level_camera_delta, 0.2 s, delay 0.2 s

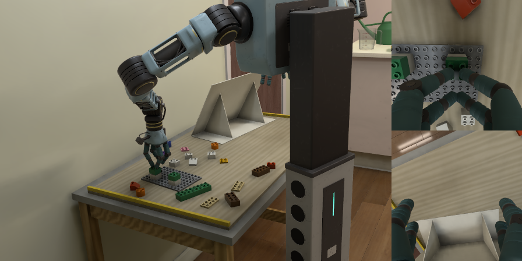R 315 417 1831, 0 100 0, -80 0 -60, 112, tips 19 -66 131, 19 66 131, -19 66 131, -19 -66 131. L -183 631 1509, -1 100 0, -77 -1 64, 5, tips 18 10 130, 19 -11 131, -19 -6 129, -19 6 129. Base. Camera 1465, -2 32 95, 100 7 0

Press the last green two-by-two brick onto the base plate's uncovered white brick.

R501500500 L502514499500500500495t500488495i500520490m500514492r500486493 B500500500
